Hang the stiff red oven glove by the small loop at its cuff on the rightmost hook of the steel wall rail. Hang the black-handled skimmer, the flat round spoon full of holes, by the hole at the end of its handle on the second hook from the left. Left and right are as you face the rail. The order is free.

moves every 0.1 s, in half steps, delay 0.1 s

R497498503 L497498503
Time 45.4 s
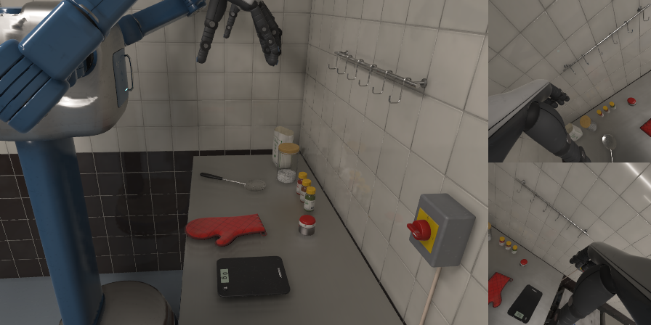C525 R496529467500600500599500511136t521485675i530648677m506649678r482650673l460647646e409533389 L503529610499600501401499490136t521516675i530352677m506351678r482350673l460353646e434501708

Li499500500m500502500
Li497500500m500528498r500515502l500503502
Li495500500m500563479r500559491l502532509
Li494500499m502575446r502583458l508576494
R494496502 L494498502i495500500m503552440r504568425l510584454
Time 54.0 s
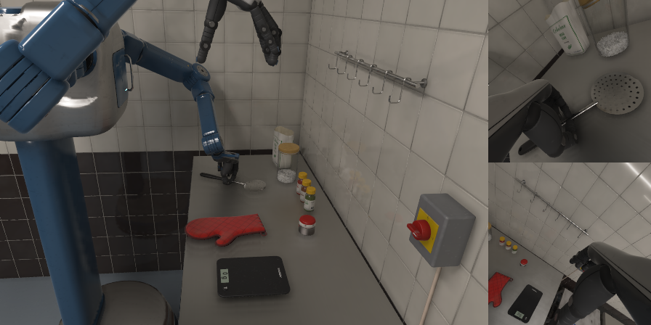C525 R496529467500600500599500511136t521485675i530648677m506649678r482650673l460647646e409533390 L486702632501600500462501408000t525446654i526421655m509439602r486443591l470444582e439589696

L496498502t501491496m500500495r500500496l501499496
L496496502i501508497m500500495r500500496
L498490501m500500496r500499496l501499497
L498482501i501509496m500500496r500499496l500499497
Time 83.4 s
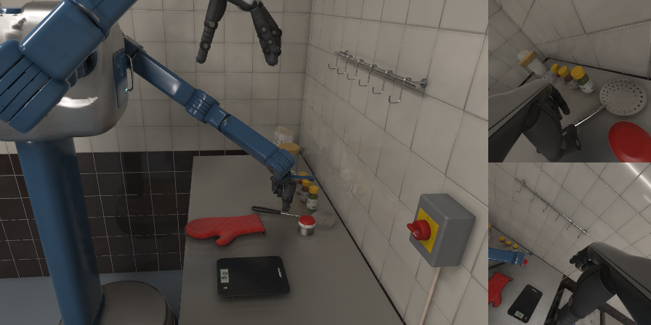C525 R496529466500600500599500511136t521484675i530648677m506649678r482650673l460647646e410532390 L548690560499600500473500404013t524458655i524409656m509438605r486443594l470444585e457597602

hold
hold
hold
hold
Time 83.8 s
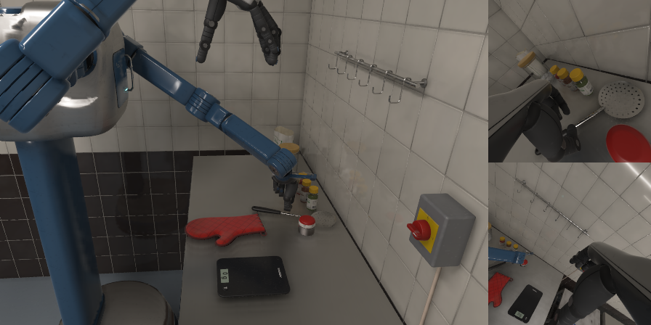C525 R496529467500600500599500511136t521484675i530648677m506649678r482650673l460647646e409532390 L549690560500600500473500404013t524458655i524409656m509438605r486443594l470444585e457597602

hold
hold
L494496502
hold
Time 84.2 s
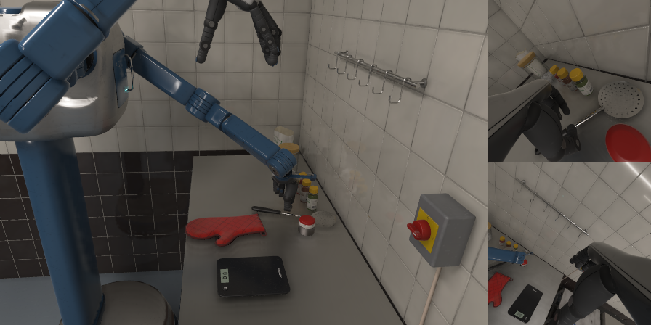C525 R496529466500600500599500511136t521484675i530648677m506649678r482650673l460647646e409532390 L549690560500600500473500404013t524458655i524409656m509438605r486443594l470444585e457597602

hold
hold
hold
R496502502
R497508503e503514501 L497494503e502502488
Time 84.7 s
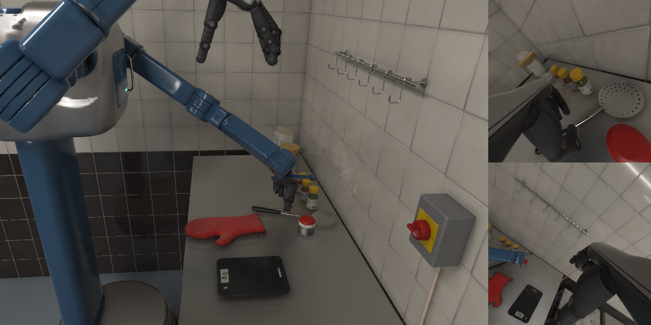C525 R496529467500600500599500511136t521484675i530648677m506649678r482650673l460647646e409532389 L548690560500600500473500404013t524458655i524409656m509438605r486443594l470444585e457597602

R495516504e504524500 Le505512496
R497524503e504530500 Le506518500
R497528503e503534501 Le509520501
R497532503e503538501 Le509522501
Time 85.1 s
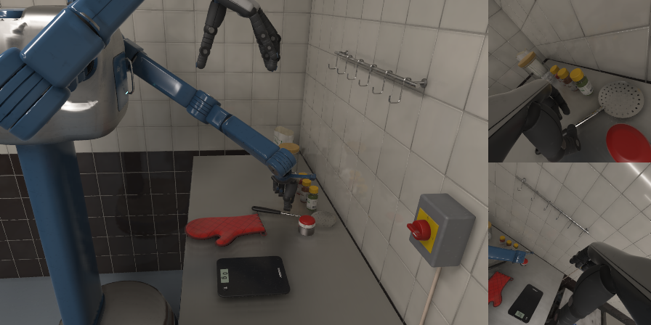C525 R496534467500600500599500511136t521484675i530648677m506649678r482650673l460647646e409538389 L549690560500600500473500404013t524458655i524409656m509438605r486443594l470444585e458602606

R496534502e503542501 L494498502e509524501
R496536502e503542501 Le508524499
R495536504e503540501 Le507524497
R495532504e504536500 Le507520495
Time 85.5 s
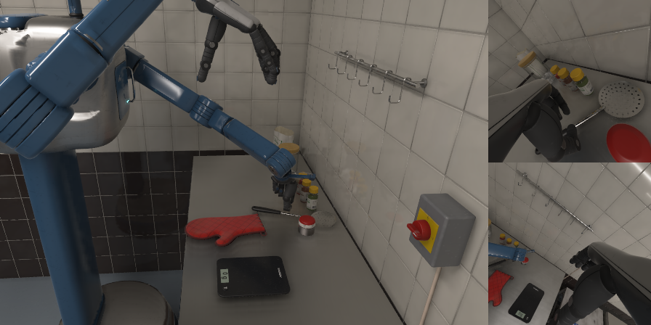C525 R496543466500600500599500511136t521484675i530648677m506649678r482650673l460647646e409546389 L548690560501600500473500404013t524458655i524409656m509438605r486443594l470444585e460608610

R497526503e504532500 Le508516493
R497520503e503526501 L497500503e505512491
R497514503e503520501 Le504508488
Re503510501
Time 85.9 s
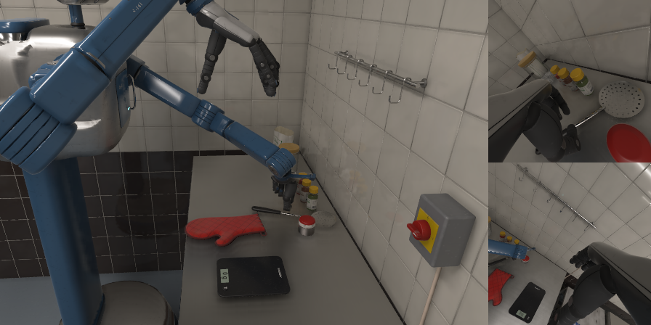C525 R496548467500600500599500511136t521484675i530648677m506649678r482650673l460647646e409552390 L548690560500600500473500404013t524458655i524409656m509438605r486443594l470444585e461612611

hold
hold
hold
L496498502
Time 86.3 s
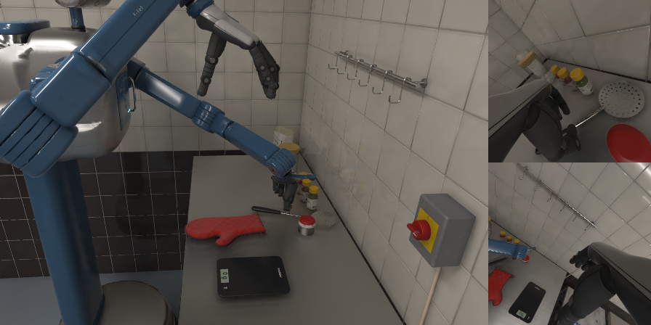C525 R496549467500600500599500511136t521484675i530648677m506649678r482650673l460647646e409552390 L548690560500600500473500404013t524458655i524409656m509438605r486443594l470444585e462612612

hold
L500500500
L503504501e505486474
L509512501e505478470
L513518499e508474460
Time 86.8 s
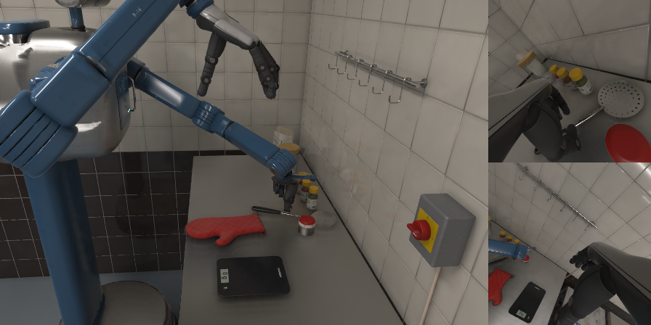C525 R496549467500600500599500511136t521484675i530648677m506649678r482650673l460647646e409551390 L549691560500600500473500404013t524458655i524409656m509438605r486443594l470444585e462610610

L510524498e505476455
L507524501e500486457
L503524501499498498500e493498462
L497522503
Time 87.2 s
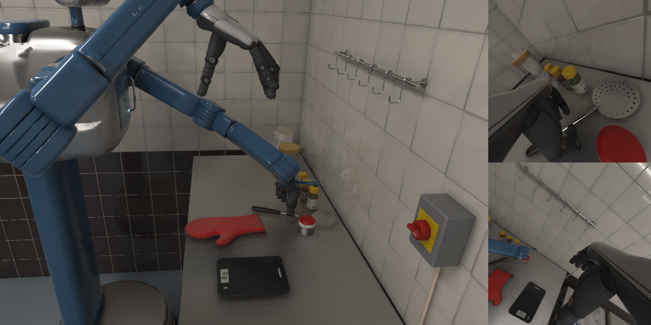C525 R496549466500600500599500511136t521484675i530648677m506649678r482650673l460647646e409551389 L552697559500600500473500404013t524458655i524409656m509438605r486443594l470444585e462608604

L495518504
L496514502
L496510502
L496504502
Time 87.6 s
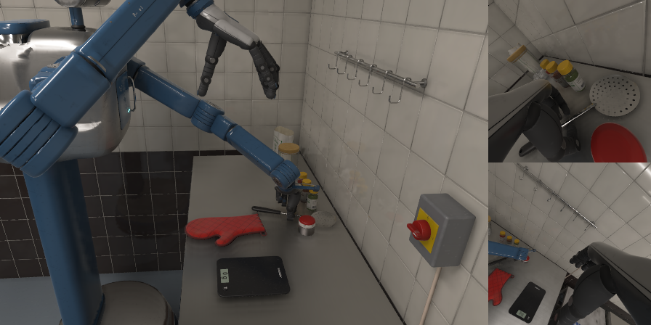C525 R496549467500600500599500511136t521484675i530648677m506649678r482650673l460647646e409552390 L552702559500600500474500403013t524458655i524409656m509438605r486443594l470444585e461609602

L496500502
hold
Li500500501
hold
Lt500498500
L497500503t500494500i500503501
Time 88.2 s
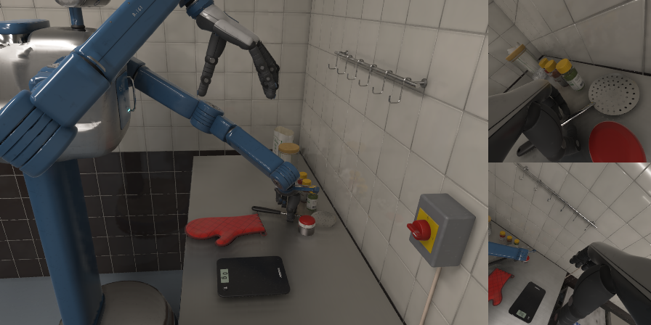C525 R496549467500600500599500511136t521484675i530648677m506649678r482650673l460647646e409552390 L552702559500600500474500403013t524458655i525409656m509438605r486443594l470444585e461609602

L497502503t500495500i500505500
L496504502
Lt500498500i500505501
Li500504501
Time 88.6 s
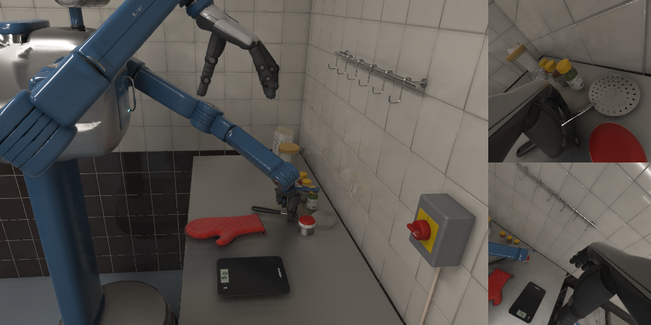C525 R496549467500600500599500511136t521484675i530648677m506649678r482650673l460647646e409552390 L552702559501600500474500403006t524453655i525413656m509438605r486443594l470444585e461609601

Lt500498500i500504501
Lt500497500i500504501
Lt500496500i500504501
Lt500496500i500504501
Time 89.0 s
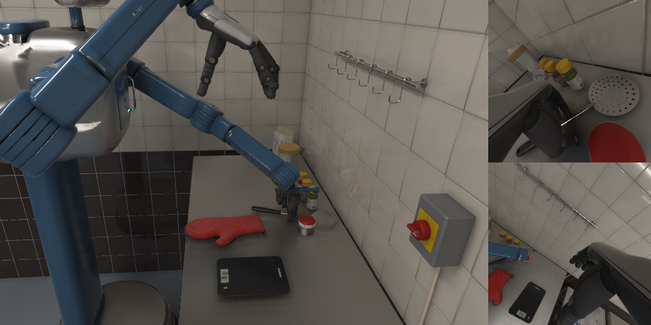C525 R496549467500600500599500511136t521484675i530648677m506649678r482650673l460647646e409552390 L553702559501600500474500403000t524449655i526419656m509438605r486443594l470444585e461609601

Lt500496500i500499501
Lt500501500i500500501
Lt501497498i501503499m499500499r500500498l500500498
Lt501494497i501508497m500501495r500500496l501500496
L494502502t501491496i501509496r500500496
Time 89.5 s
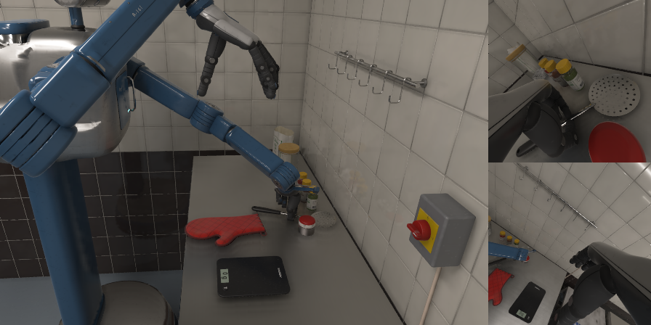C525 R496549467500600500599500511136t521484675i530648677m506649678r482650673l460647646e409552390 L552703559501600500474500403000t525447654i526421656m509438604r486443593l470444584e461609601

Lt501492496m500500495r500500496l501499496
Lt501491496i501508496m500500495r500500496l501499496
L494498502t501487494i502512494r500499496
L494496502t502487494m500500496r500499496l500499497
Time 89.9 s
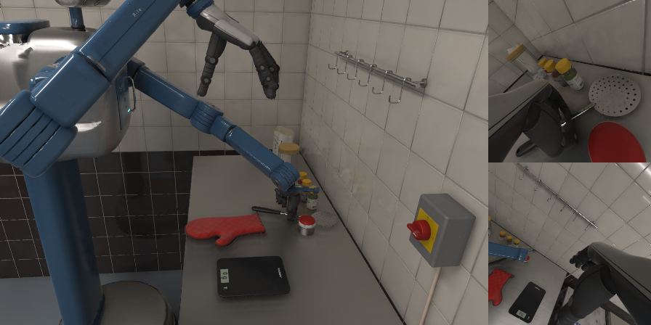C525 R496549467500600500599500511136t521484675i530648677m506649678r482650673l460647646e409552390 L552703559501600500474500403000t525446653i526422655m509439597r486443587l470443578e461609601

L494490502t502487494i503513494m500500496r500499496l500499497
L495482504t502487494m500500496r500499496l500499497
L497470503i502513493m500499496r500499496l500499497
L497458503t501490495i500509495r499498498
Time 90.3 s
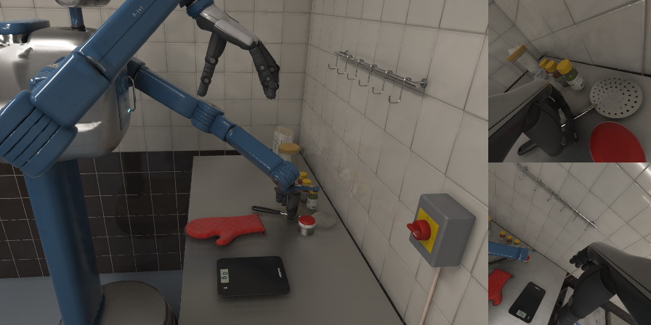C525 R496549467500600500599500511136t521484675i530648677m506649678r482650673l460647646e409552390 L552701559500600500474500403000t525445654i529424656m509439592r486442582l470442575e462609604

L494444502t501493497i500507496m500498499r499498499
R494498502 L493434505t502496498i501504497m500499502r499499501l500500501e521464513
L494424502501500502500t501499500i500502499m500500504r500500503l501501503e523450510
L495412504i500501499m500501505r500501504l501502504e524446512
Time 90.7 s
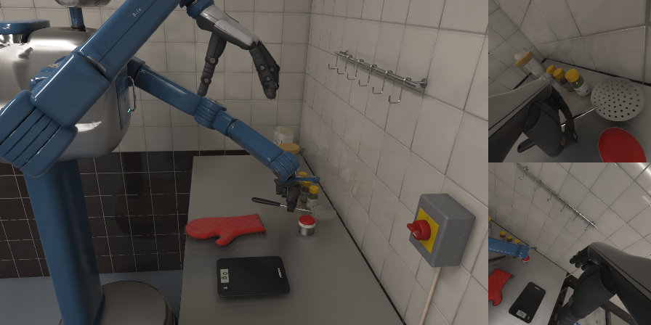C525 R496549467500600500599500511136t521484675i530648677m506649678r482650673l460647646e409552389 L552689559501600500474501403000t524445654i526423656m509437592r485440582l469441574e466603611

L493410503499502503500m500501505r500501504l501502504e525442518
L490412506499506503500t501497499i500503499m500500504r500501503l501501503e524444523
L484418509502510504500i501504499r500500502e517456526
L477424512502516504500t501496498e515458537
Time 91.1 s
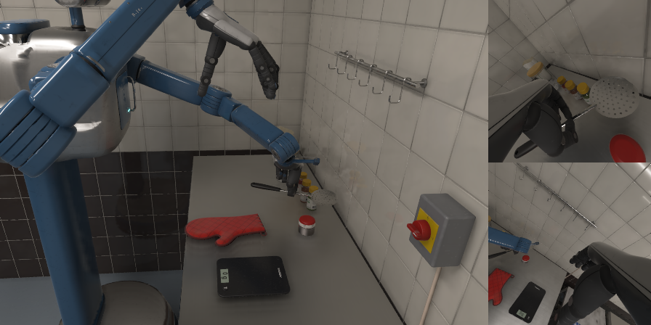C525 R496549466500600500599500511136t521484675i530648677m506649678r482650673l460647646e409552389 L550670560502600500471501404000t524445654i526423656m509438597r486442587l470444579e471592620

L470430512500524504500t501495498i501505498e517446552
L463434515500532504500t501494497i501506497r500500499l500500499e515444563
L459440517502536506500t501493497m500500499
R497496503 L457442517502538506500
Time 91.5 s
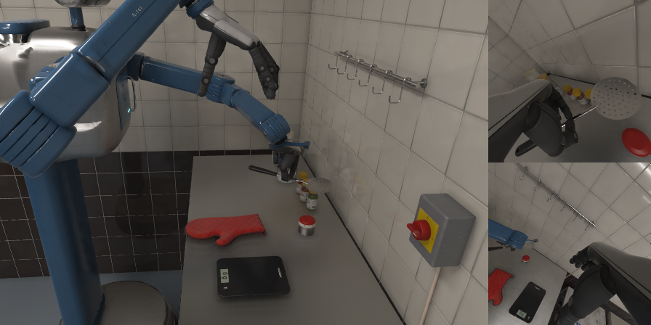C525 R496549467500600500599500511136t521484675i530648677m506649678r482650673l460647646e409552389 L544656562501600501453501412000t525445655i527424656m509438598r486442587l470444578e473582635

L458442515500538506500t501492496i501507496m500500498r500499499l501499499
L459442517500538504500
L463444515500538504500t501491496i501509496m500500498r500499498l500499499e497458557
L469444513502538504500
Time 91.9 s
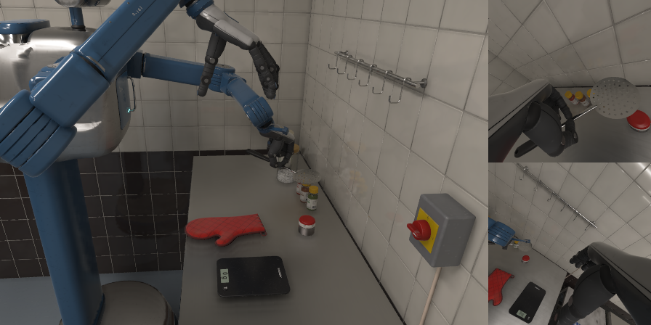C525 R496549467500600500599500511136t521484675i530648677m506649678r482650673l460647646e409552389 L536644565499600502430501429000t524445655i526424656m510438596r486441586l470443577e473574649

L472444511502538504500t502489495i502510495m500499498r500500498l500500499
L478448509502538504500
L482448509502538504500t502488494i502510494r500500498l501499498
L484448509501538502500
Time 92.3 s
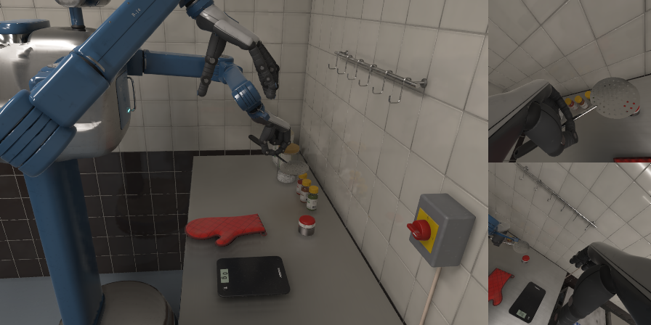C525 R496549467500600500599500511136t521484675i530648677m506649678r482650673l460647646e409552389 L531633567498600504412500452000t524445655i526424657m510437594r486441584l469443576e471566660

L484448509501538502500t502487493i502511493m500500498r499499498e489468541
Re507504501 L482448509501538502500t502486493i502512492l500500499e488466544
L482448509501538502500e486472545
Re508506503 L482450509499538503500t503485492i503513492m500500498r500499498l500500499e482494540
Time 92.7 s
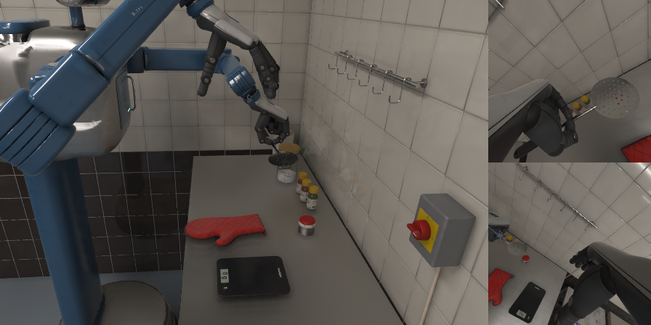C525 R496549467500600500599500511136t521484675i530648677m506649678r482650673l460647646e409552389 L528623568499600506402500479000t524445655i526424657m510437592r485440582l469442574e468559670

L484448509499538503500e485496536
L485448510501538502500t503484492i503514491l500499499
L485450510501538502500
L484450509500536500500m500499499r500499499
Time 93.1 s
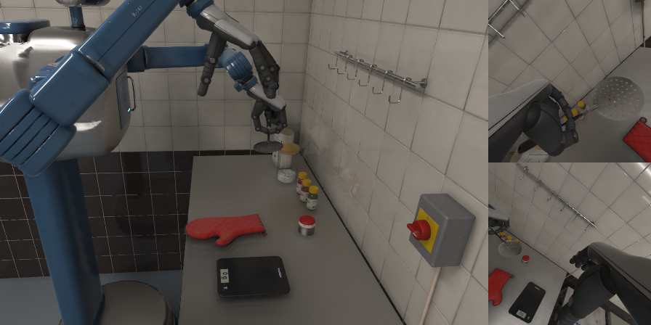C525 R496549467500600500599500511136t521484675i530648677m506649678r482650673l460647646e409552389 L525612570499600508400498508000t526445655i529424657m510437590r486439580l469441573e464556678

L486450508500536500500
L490448506500538500500
L495450509501538502500
L499450507498538501500e488482518
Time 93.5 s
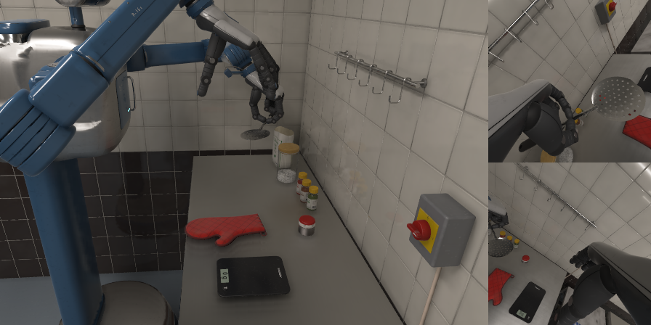C525 R496549467500600500599500511136t521484675i530648677m506649678r482650673l460647646e409552389 L523602571502600509407498536000t526445655i529424657m510436589r486439580l468441573e460552685

L502452506498536501500
L502450506500536500500
L502450506500536500500
L502450506500538500500
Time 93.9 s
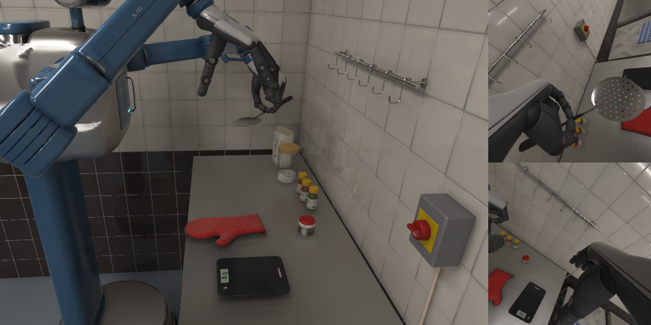C525 R496549467500600500599500511136t521484675i530648677m506649678r482650673l460647646e409552389 L523592572504599510421497561000t526445655i529424657m510436589r486439580l468441573e458548688

L505450507499538498500
L504452505499536498500
L505452507500536500500
L502452506500536500500
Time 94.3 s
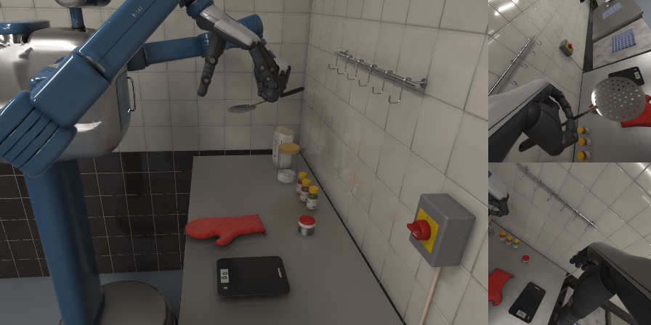C525 R496549467500600500599500511136t521484675i530648677m506649678r482650673l460647646e409552389 L525582572508599509441497581000t526445655i529424657m510436589r486439580l468441573e458547688

L502452506502536499500
L502452506502536499500
L502450506502536499500e514490475
L502450506502538499500e516488470
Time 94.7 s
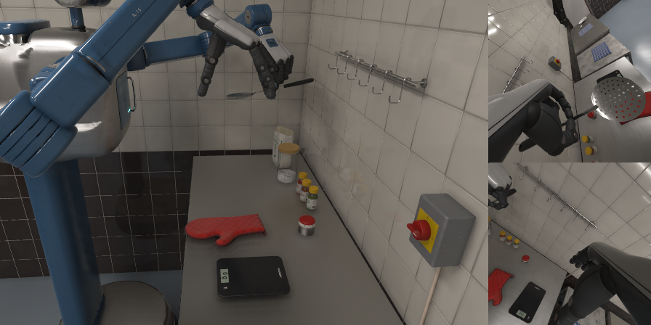C525 R496549467500600500599500511136t521484675i530648677m506649678r482650673l460647646e409552389 L526572573511599507466497594000t526445655i529424657m510436589r486439580l468441573e459546685

L502452506502538499500e517490467
L505454507502536499500e519490462
L507456506503532501500e518488460
L511462506503528501500e516488461
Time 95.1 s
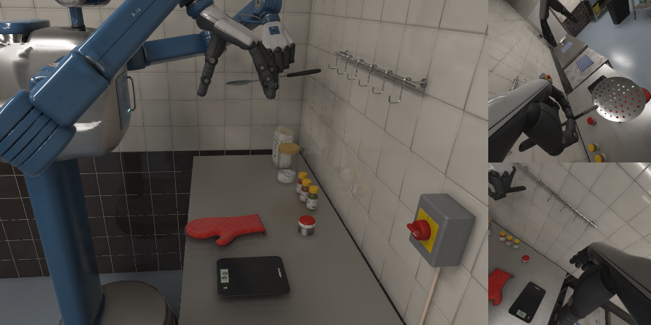C525 R496549467500600500599500511136t521484675i530648677m506649678r482650673l460647646e409552389 L528562573514599505495496600000t526445655i529424657m510436589r486439580l468441573e462543680

L517472506502522499500
L524480505502514499500
L526486505501508502500
L524492505
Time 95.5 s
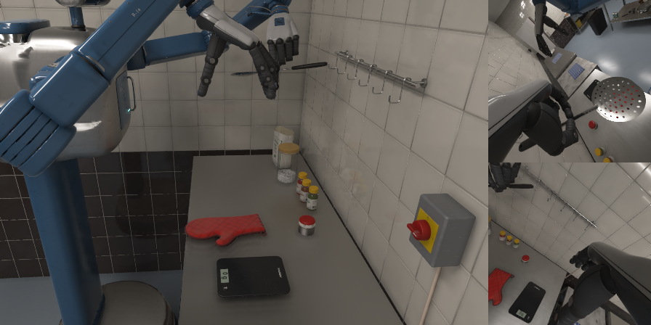C525 R496549467500600500599500511136t521484675i530648677m506649678r482650673l460647646e409552389 L533557574514599503510495599000t526445655i529424657m510436589r486439580l468441573e465541673

L519498505
L510498504501498497500
L504496505
hold
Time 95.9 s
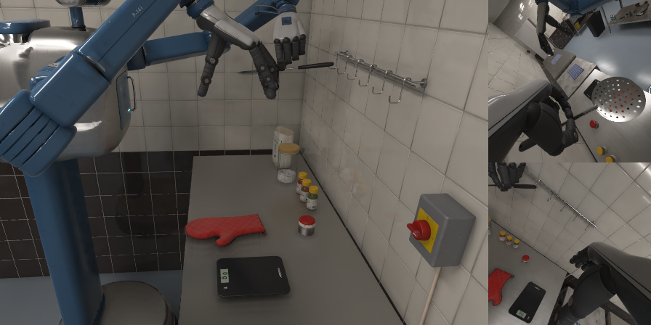C525 R496549467500600500599500511136t521484675i530648677m506649678r482650673l460647646e409552389 L537556574514599503510495599000t526445655i529424657m510436589r486439580l468441573e466541671

hold
Lt503485491l501500499
hold
hold
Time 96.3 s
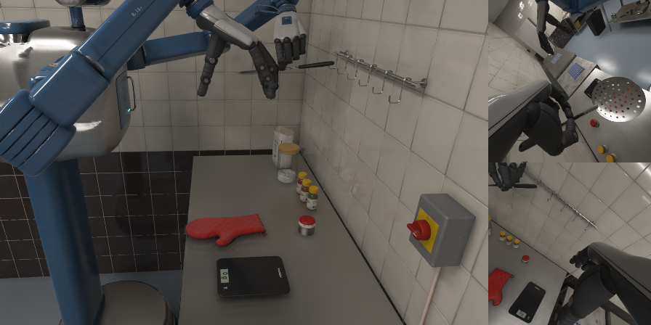C525 R496549467500600500599500511136t521484675i530648677m506649678r482650673l460647646e409552389 L537556575514599504510495599000t526445655i529424657m510436589r486439580l469440572e466541671

hold
hold
L495498504
hold
hold
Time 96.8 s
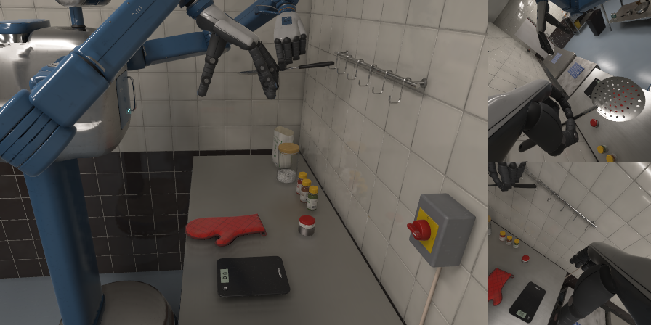C525 R496549467500600500599500511136t521484675i530648677m506649678r482650673l460647646e409552389 L537556575514599504510495599000t526445655i529424657m510436589r486439580l469441572e466541671

hold
L499498503
L502498504502500499500
L505498507504498498500
L507498508505498496500
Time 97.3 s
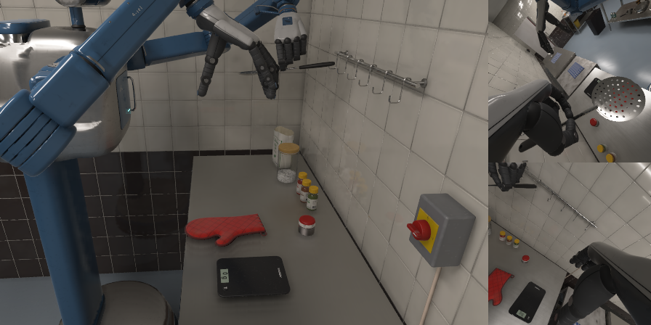C525 R496549467500600500599500511136t521484675i530648677m506649678r482650673l460647646e409552389 L538557575514599505509494599000t526445655i529424657m510436589r486439580l469441572e466540671

L511500511507496495500
L515502511509496494500
L515502511507496495500
L515502509507496495500
